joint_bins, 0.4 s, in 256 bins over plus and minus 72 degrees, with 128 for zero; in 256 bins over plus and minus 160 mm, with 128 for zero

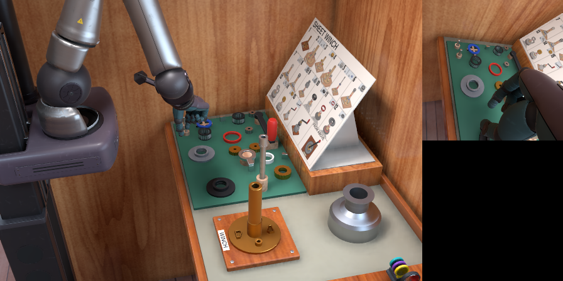R joints -17 26 -24 141 93 44 -140, 328 94 199, -12 7 -99, 61 79 -1, 9, tips 15 30 124, 15 64 125, 6 44 74, -10 40 66, -22 39 60. Torso joints 806. Base. Camera 206 -1041 954, 14 81 -57, 98 -19 -3

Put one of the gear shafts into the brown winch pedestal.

113 149 146 107 137 122 131 25 128 128 128 128 128 128 128 128 128 128 128 128 128 128 128 128 128 128 128
